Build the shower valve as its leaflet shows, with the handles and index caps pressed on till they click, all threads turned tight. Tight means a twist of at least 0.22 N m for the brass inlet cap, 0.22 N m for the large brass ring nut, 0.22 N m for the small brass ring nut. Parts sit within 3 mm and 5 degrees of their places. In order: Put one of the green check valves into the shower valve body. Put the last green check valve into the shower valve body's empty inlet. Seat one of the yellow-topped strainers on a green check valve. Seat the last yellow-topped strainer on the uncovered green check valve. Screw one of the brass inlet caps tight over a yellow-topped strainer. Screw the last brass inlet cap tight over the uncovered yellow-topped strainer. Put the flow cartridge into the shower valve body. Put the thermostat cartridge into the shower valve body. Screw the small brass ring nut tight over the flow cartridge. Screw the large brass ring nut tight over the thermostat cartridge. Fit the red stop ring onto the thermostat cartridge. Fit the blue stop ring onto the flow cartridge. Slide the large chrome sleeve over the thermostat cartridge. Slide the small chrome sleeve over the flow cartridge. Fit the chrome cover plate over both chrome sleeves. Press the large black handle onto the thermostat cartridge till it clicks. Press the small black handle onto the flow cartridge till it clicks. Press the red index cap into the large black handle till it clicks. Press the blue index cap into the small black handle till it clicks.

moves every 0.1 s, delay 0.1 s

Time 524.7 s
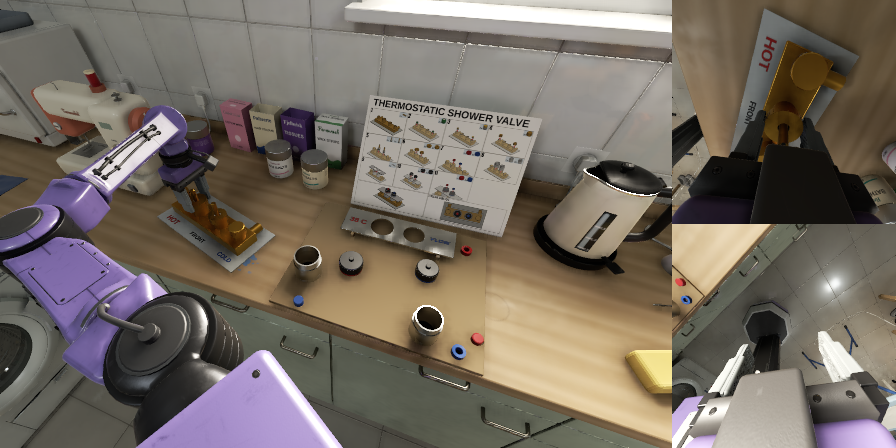C546 R595587238500600500567500426094e602546155 L408635400500600500553500585051e400580317 E547546

L500500499501576500500
L500500499500576500500e501512500
L500500499500577500500
L500500499500577500500
L500500499500577500500
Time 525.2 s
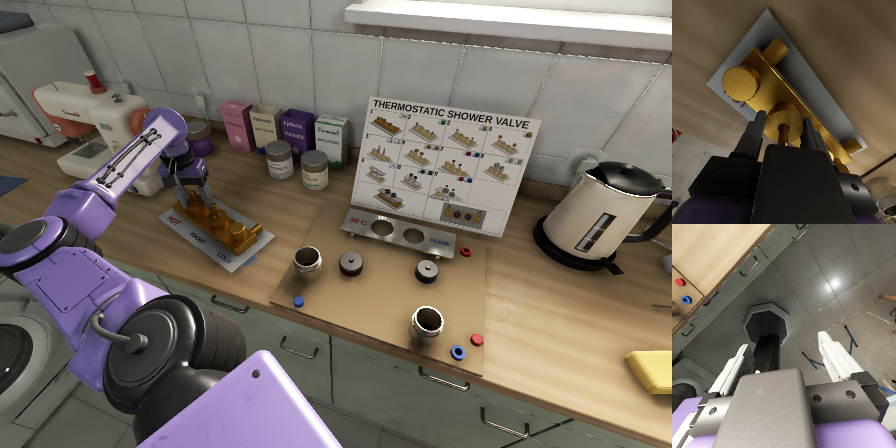C546 R595588238500600500568500426094e602546155 L408635400500600500600500490051e400585316 E547546

L500500499500576500500e502509502
L500500499500576500500
L500500499500576500500
L500500500500576500500e504512502
L500500500500576500500
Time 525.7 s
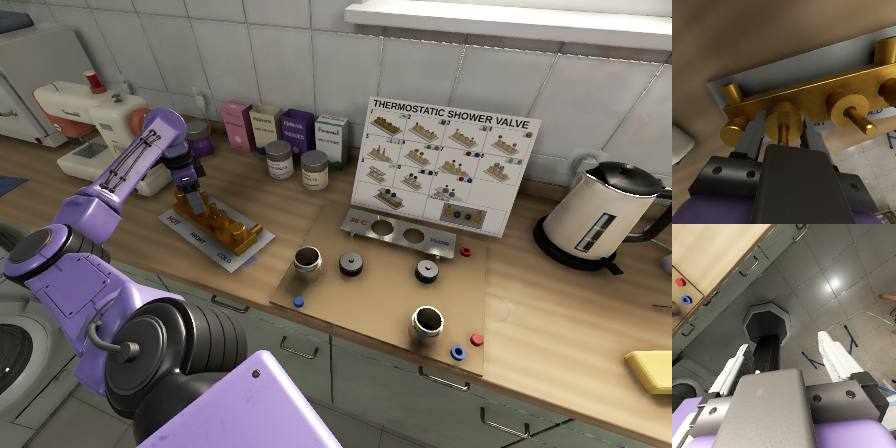C546 R595587238500600500567500426094e602546155 L408636400500600501535500406051e401589316 E547546

L500500500500577501500
L500500500500577501500
L500500500500577501500e504511502
L500500500500576500500
L500500500500576500500
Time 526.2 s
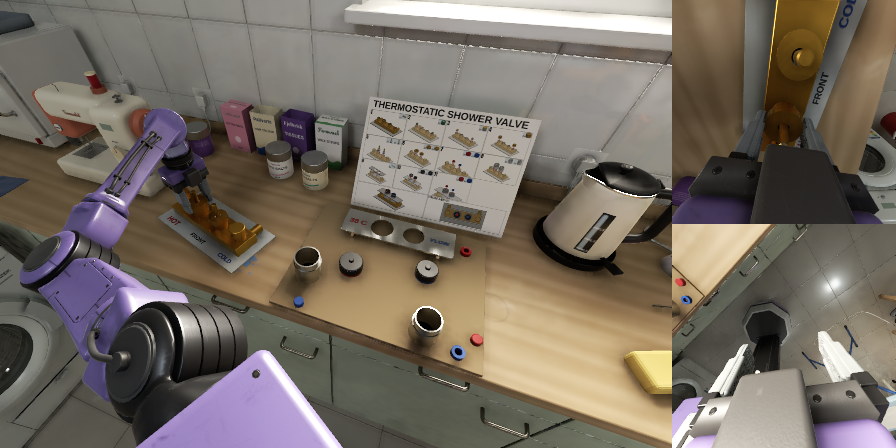C546 R595588238500600500568500426094e602546155 L408636400500600500432500427051e402593317 E547546

L500500500500576500500e505511502
L500500500500576500500
L500500500500569500500
L500500500500529500500
L500500500500483500510e500499500
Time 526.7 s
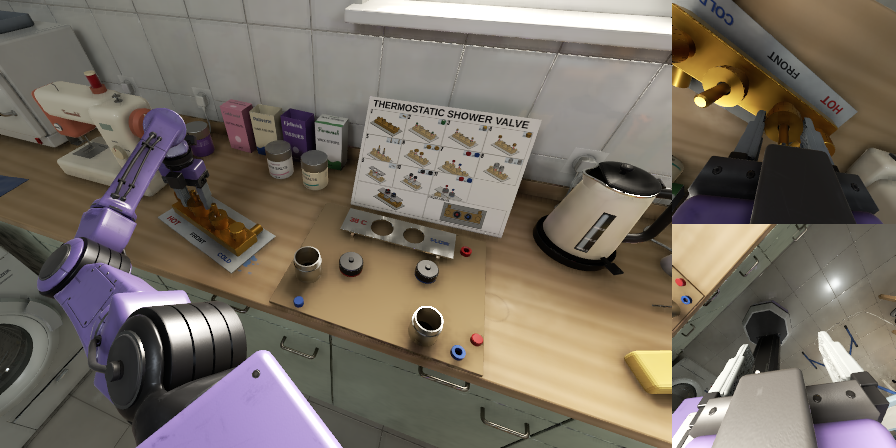C546 R595587238500600500567500426094e602546155 L408636400500600500404500527051e404597318 E547546

L500500500500448500506
L500500500500433500500
L500500500500429500500e496491498
L500500499500429500500
L500500499500429500500
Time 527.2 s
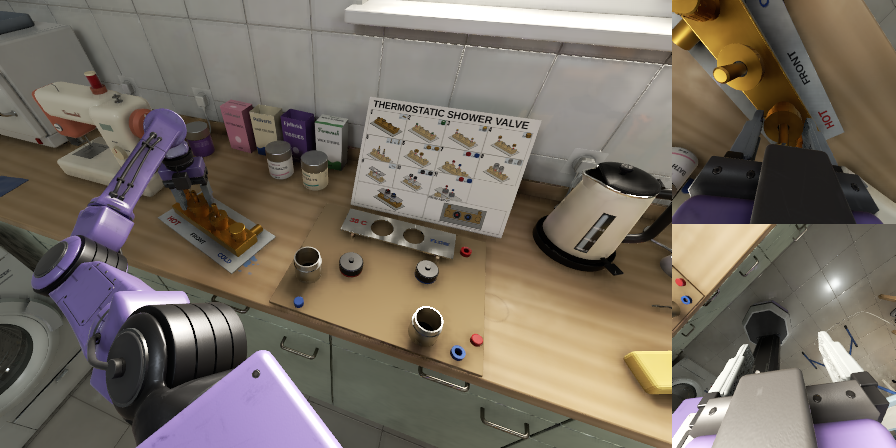C546 R595588238500600500568500426094e602546155 L408636400500600500404500472057e403595318 E547546

L500500500500429500500
L500499500500429500500e497491500
L500499500499429500500
L501499500500429500500
L500500500500429500500
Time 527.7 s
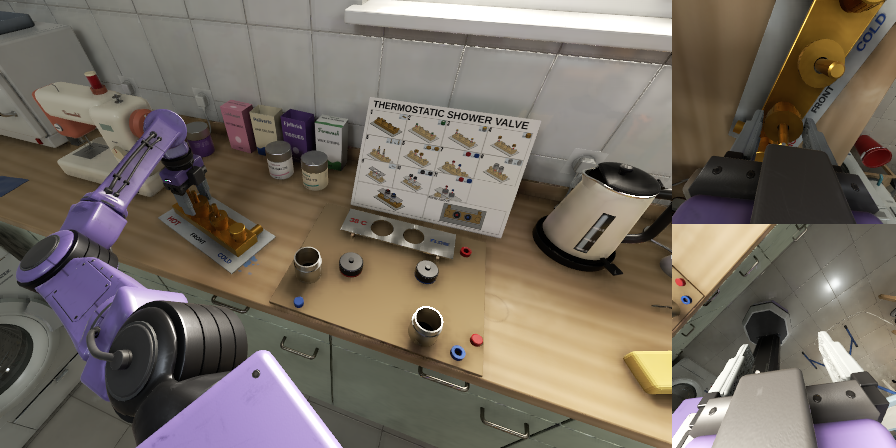C546 R595588238500600500568500426094e602546155 L408636400500600500475500403057e402591317 E547546

L500500500500429500500e498493499
L500500499500429500500
L500500499500429500500
L500500500500429500500
L501500500500429500500
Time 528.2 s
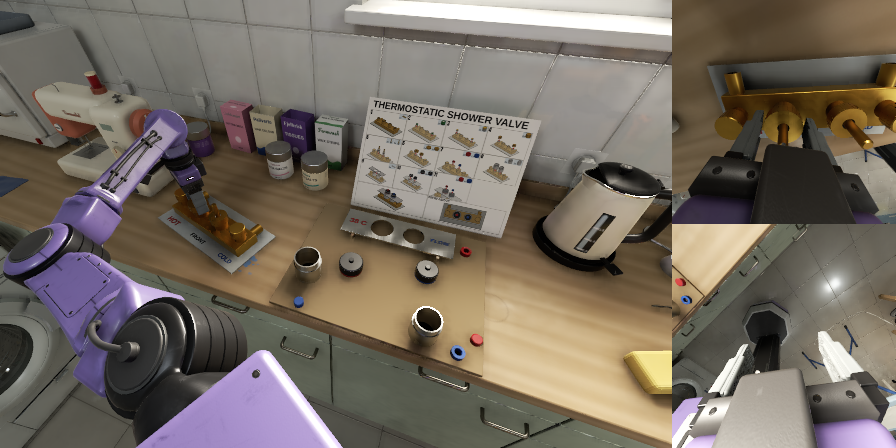C546 R595588238500600500567500426094e602546155 L408636400500600500571500429057e400588317 E547546

L500500500500429500500e499493500
L501500500500429499500
L500500500500429499500
L500499500500429500500
L500499500500429500500
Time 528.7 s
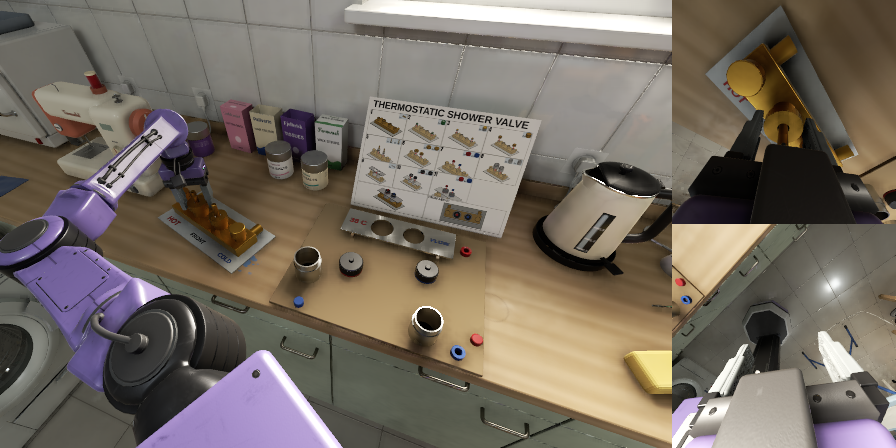C546 R595588238500600500568500426094e602546155 L409636400500600500597500525057e400584317 E547546

L500499500500429500500
L500500500500433500500e500496500
L500500500500452500500
L500500500500474500500
hold
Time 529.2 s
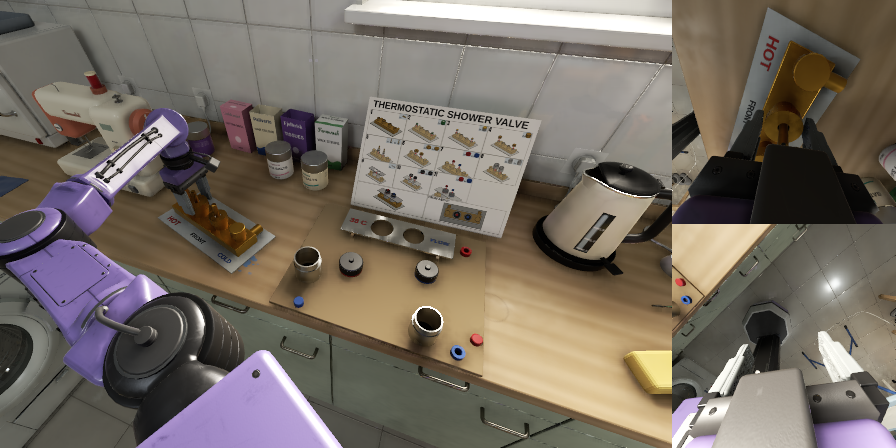C546 R595588238500600500567500426094e602546155 L408636400500600500534500594057e400581317 E547546

hold
hold
hold
L500500500500523500482
L500500500500546500500
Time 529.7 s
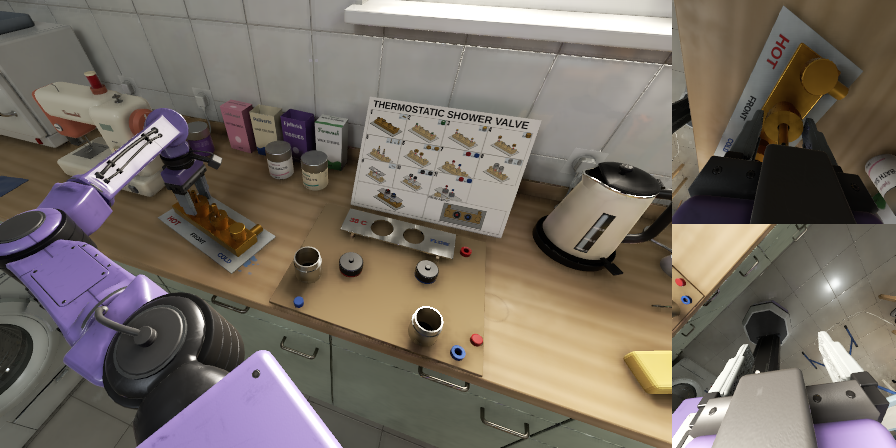C546 R595588238500600500568500426094e602546155 L408636400500600500528500596057e400581317 E547546

L500500500500565500500
L500500500500570500500
L500500500500571500500
L500500500500571500500
L500500500500571500500e501511499
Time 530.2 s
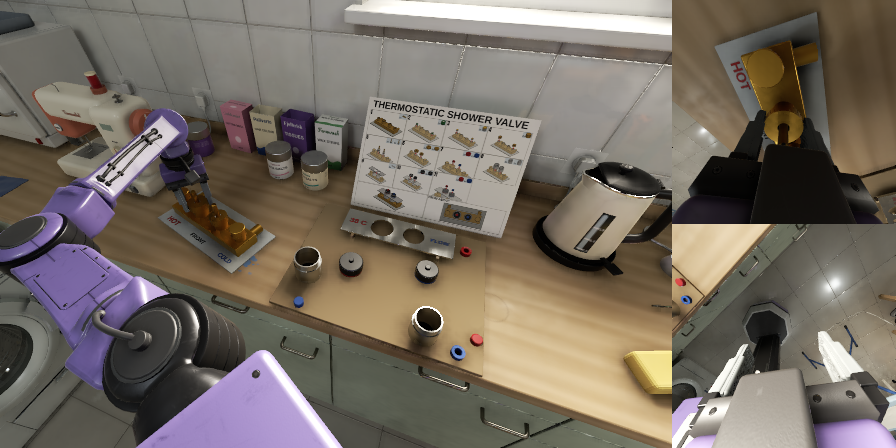C546 R595588238500600500567500426094e602546155 L408636400500600500593500537050e400583317 E547546

L500500500500571500500
L500500500500571500500
L500500500500571500500
L500500500500571500500
L500500500500571500500e502509501
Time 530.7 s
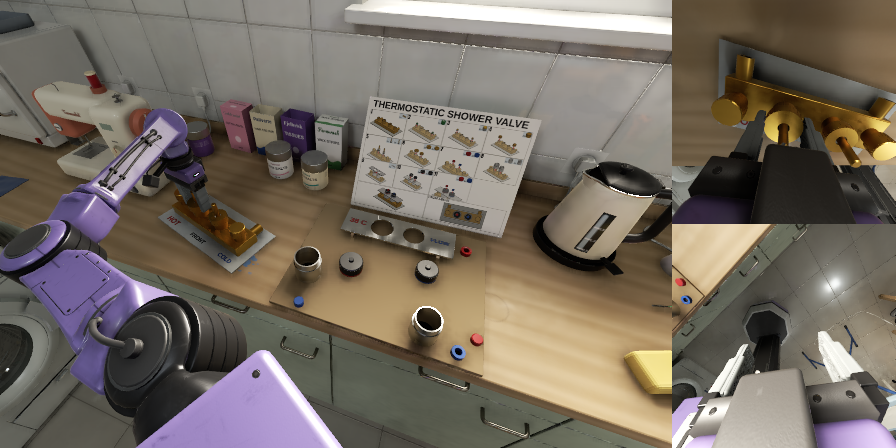C546 R595587238500600500567500426094e602546155 L408636400500600500579500439050e400586317 E547546

L501500500500571500500
L501500500500571500500e504513503
L501500500500571500500
L501500500500571500500
L501500499500571500500
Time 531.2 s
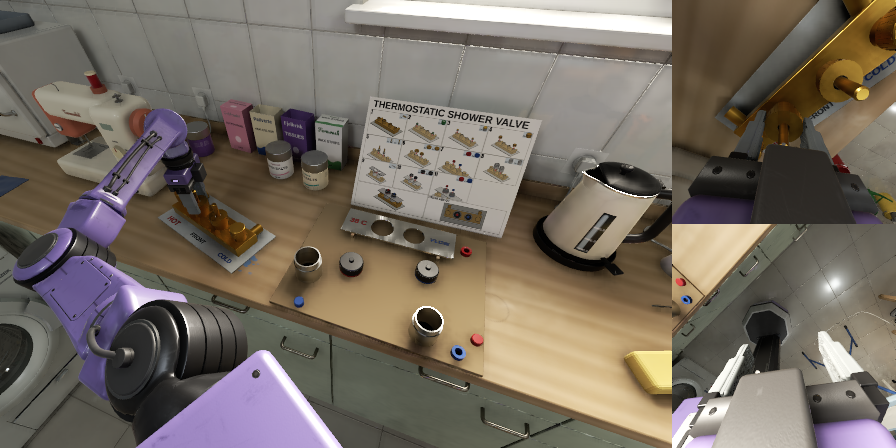C546 R595588238500600500567500426094e603546155 L409636400500600500488500401050e402591317 E547546

L500500499500571500500
L500500499500571500500e504511502
L500500499500572500500
L501500499500572500500
L501500499500571500500
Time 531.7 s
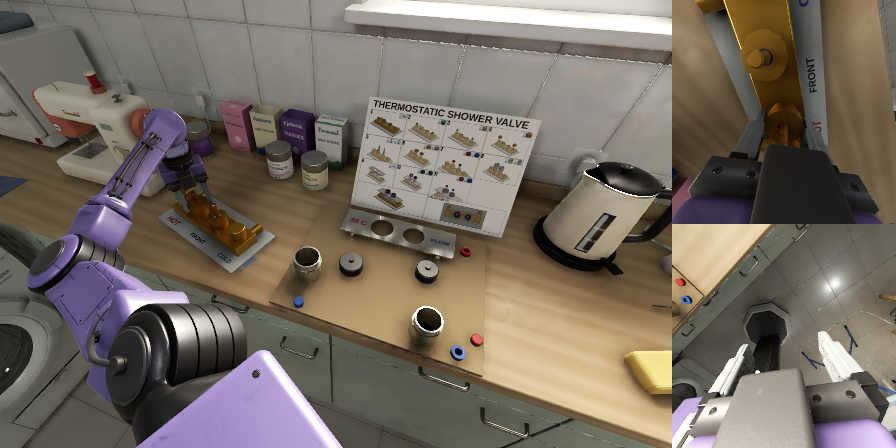C546 R595588238500600500568500426094e602546155 L408636400500600500408500460050e403595317 E547546

L500500499500571500500e505511502
L500500499500563500500
L500500499500525500500
L500500499500481500510
L500500499500447500507e497494499
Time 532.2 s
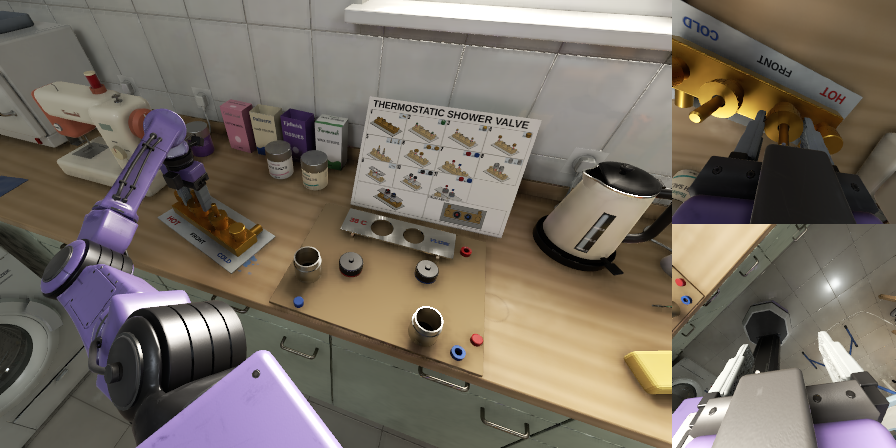C546 R595588238500600500567500426094e602546155 L408636400500600500406500535050e404598318 E547546

L500500499500433500500
L501500500500429500500
L500500500500429500500
L500500500500429500500e496490499
L500499500500429500500
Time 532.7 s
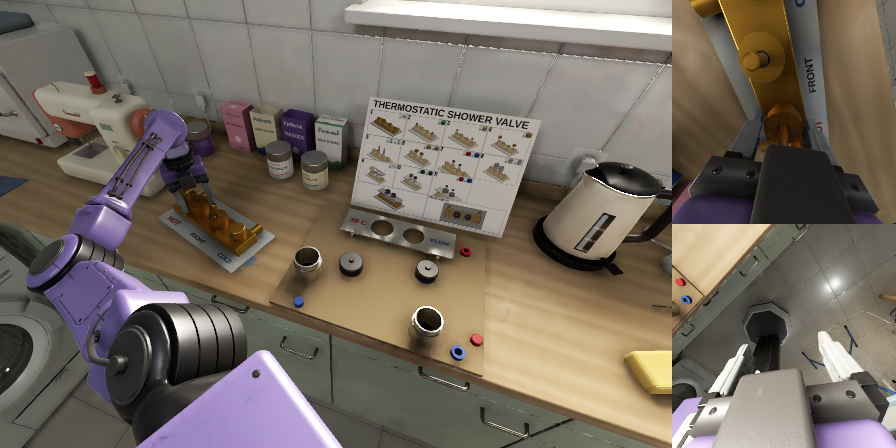C546 R595588238500600500568500426094e602546155 L408636400500600500417500444057e402594317 E547546

L501499500500429500500
L500500500500429500500e498493501
L500500500500429500500
L500500500500429500500
L500500500500429500500
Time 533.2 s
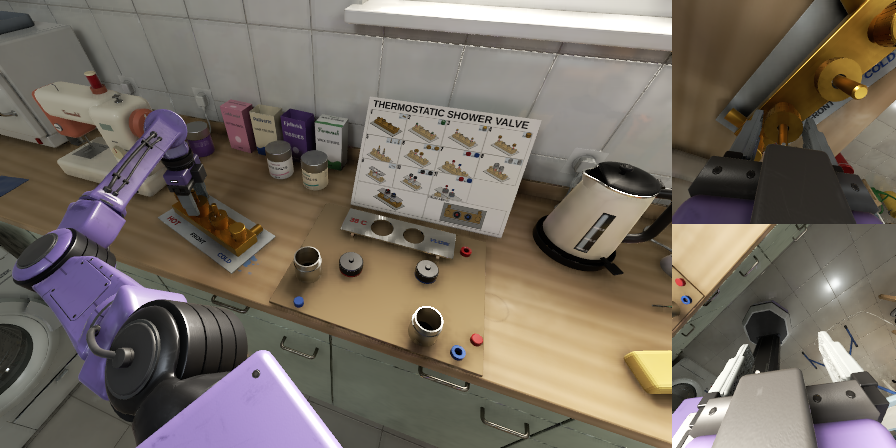C546 R595588238500600500567500426094e602546155 L408636400500600500506500400057e401591317 E547546

L500500500499429500500
L500500500500429500500e499493501
L500499500500429500500
L500500500500429500500
L500500499500429500500
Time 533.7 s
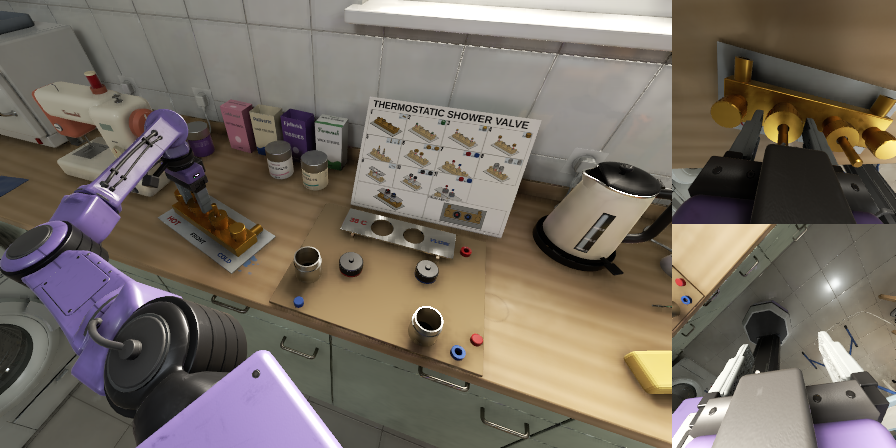C546 R595588238500600500568500426094e602546155 L408636400500600500589500454057e400587317 E547546

L500500500500429500500
L500499500500429500500
L500499500500429500500e499492499
L500500500500429500500
L500500500501429500500
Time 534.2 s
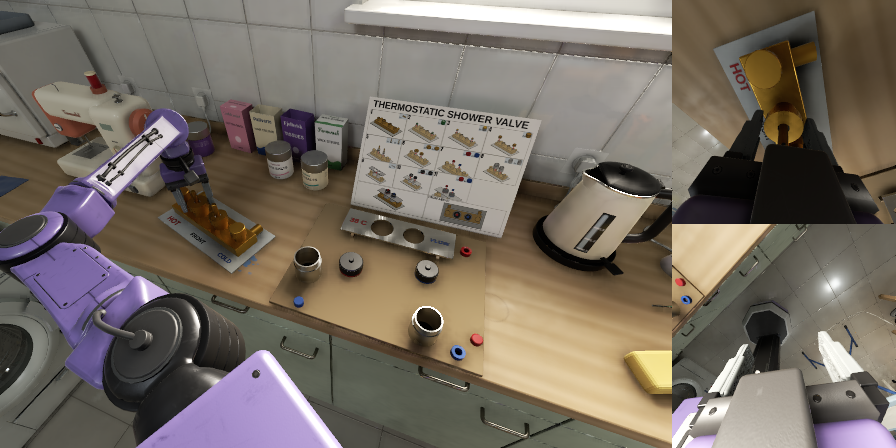C546 R595588238500600500568500426094e602546155 L408636400499600500585501553057e400582317 E547546

L500500500500432500500
L500500500500452500500
L500500500500474500500
hold
hold
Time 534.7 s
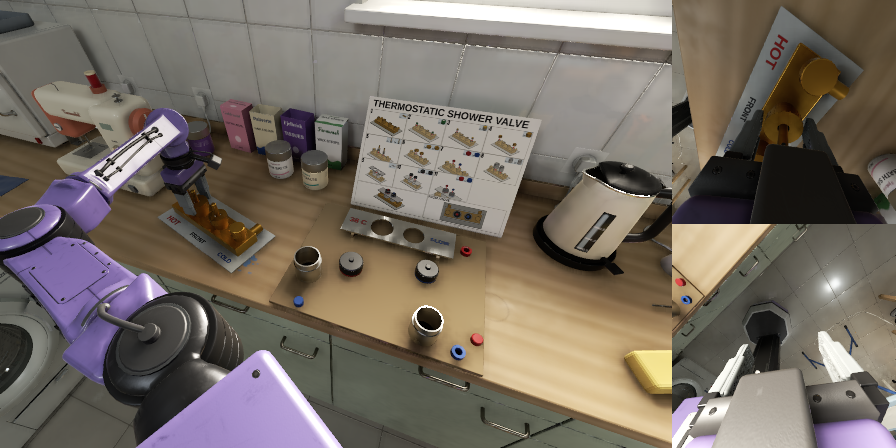C546 R595587238500600500567500426094e602546155 L408636400500600500528500596057e400579317 E547546

hold
hold
L500500499500523500482
L500500499500546499500e500509498
L500500500500564499500
L500500500500570500500
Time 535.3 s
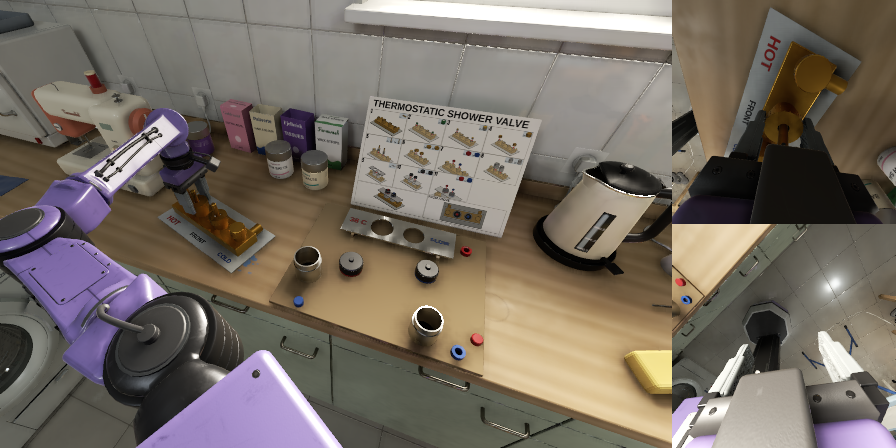C546 R595587238500600500567500426094e602546155 L408636400500600500546500589050e400580317 E547546

L500500500500571500500
L500500500500571500500
L500500499500571500500e501512500
L500500499500571500500
L500500499500571500500
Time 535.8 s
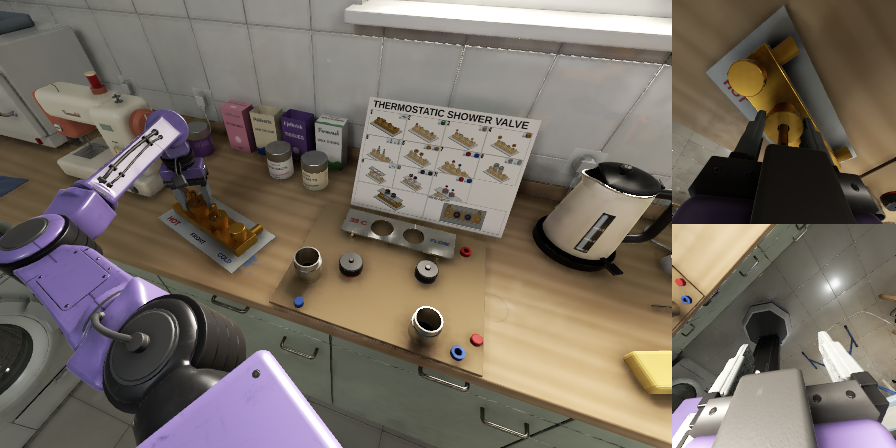C546 R595588238500600500568500426094e602546155 L408636400500600500600500507050e400584317 E547546

L500500499500571500500
L500500500500571500500
L500500500500571500500
L500500500500571500500e503511502
L500500500500571500500
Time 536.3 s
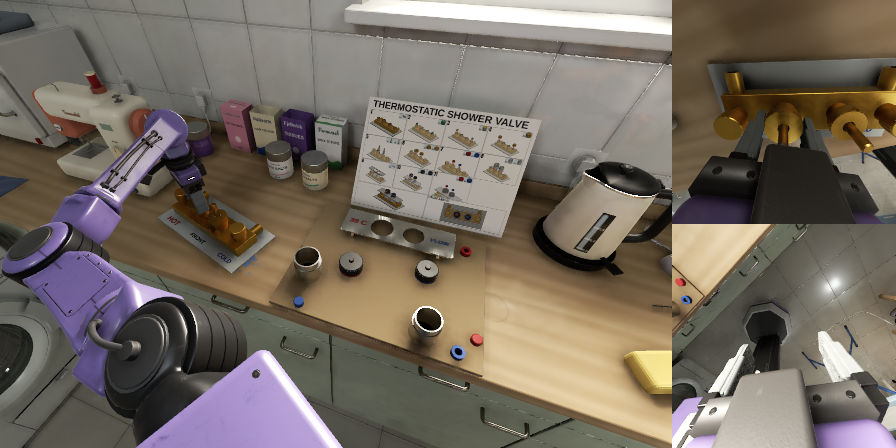C546 R595588238500600500567500426094e602546155 L408636400500600500557500418050e401588317 E547546

L500500500500571500500
L500500500500571500500
L500500500500571500500e503509501
L500500500500571500500
L500500500500572500500
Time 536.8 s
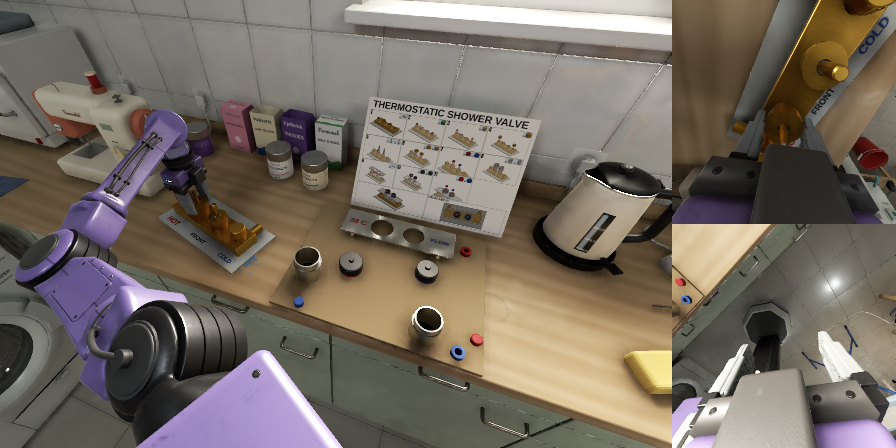C546 R595588238500600500568500426094e602546155 L408637400500600500458500409050e402592317 E547546

L500500500500572500500e504510502
L500500500500571500500
L500500500500571500500e505512502
L500500500500571500500
L500500500500564500500
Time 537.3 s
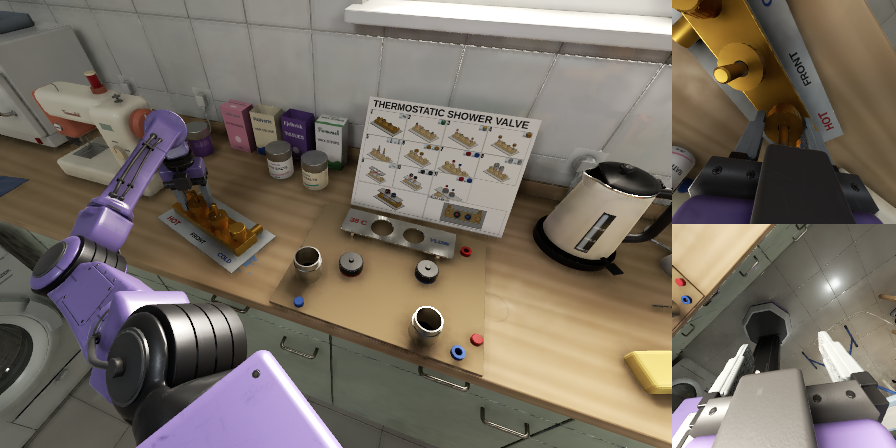C546 R595588238500600500567500426094e602546155 L408636400500600500401500490050e403596318 E547546

L500500500500525500500e502503501
L500500500500481500510
L500500500500446500507e498495500
L500500500500433500500
L500499500500429500500
